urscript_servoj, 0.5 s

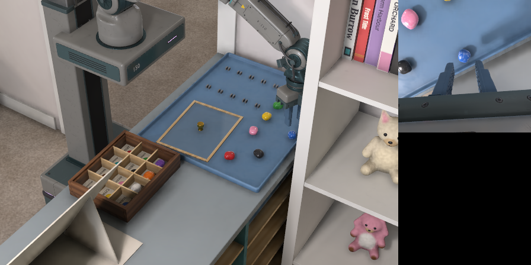R joints 5 57 2 63 -2 60 23, 721 -40 74, 0 1 -100, 43 90 1, 33. Torso joints 493. Base. Camera 1302 -1418 1291, -42 63 -65, 84 55 0
servoj([0.0848, 0.9941, 0.0436, 1.0985, -0.0351, 1.0456, 0.4031])
rq_move(179)
set_torso([0.493])
set_base([0.000, 0.000, 0.0000])

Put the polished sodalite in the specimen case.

servoj([0.0875, 1.0206, 0.0446, 1.0993, -0.0365, 1.0177, 0.3934])
rq_move(172)
set_base([0.000, 0.000, 0.0001])
